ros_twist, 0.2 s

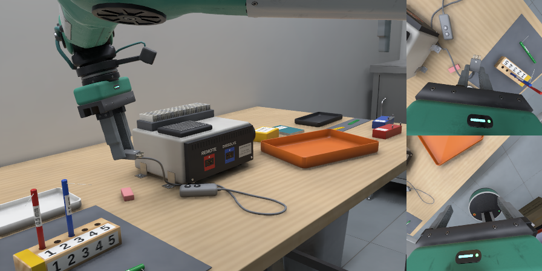R 550 98 1075, 0 0 -100, 0 -100 0, 110. L 544 659 920, -11 -20 -97, -89 46 0, 23. Camera -126 644 1103, 95 -18 -24, -20 -98 -4

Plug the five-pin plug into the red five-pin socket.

right_twist: {linear: {x: 0.000, y: 0.000, z: 0.000}, angular: {x: 0.00, y: 0.00, z: 0.00}}
right_gripper: {position: 0.110}
left_twist: {linear: {x: -0.060, y: -0.207, z: 0.059}, angular: {x: -0.01, y: 0.02, z: 1.51}}
left_gripper: {position: 0.001}
